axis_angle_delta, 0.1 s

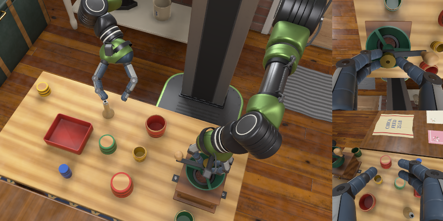R 517 -191 269, 79 21 -57, 26 -97 0, 38, tips 0 -28 145, 12 27 147, -12 27 147. L 599 108 207, 1 1 -100, -9 -100 -1, 24, tips 0 23 145, 12 -18 146, -12 -19 146. Base. Camera 927 78 990, -49 -14 -86, -32 95 3

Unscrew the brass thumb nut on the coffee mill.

right position: 0.0 0.0 0.0; gripper: 3.8; thumb: 0.0 0.0 0.0; index: 0.0 0.0 -0.1; middle: 0.0 0.0 -0.1
left position: 0.0 -0.1 0.1; rotation: -0.01 0.02 -1.00 31.0; gripper: 2.2; thumb: 0.0 -0.1 0.1; index: 0.0 0.1 0.1; middle: 0.0 0.1 0.1
base: 0.0 0.0 0.0
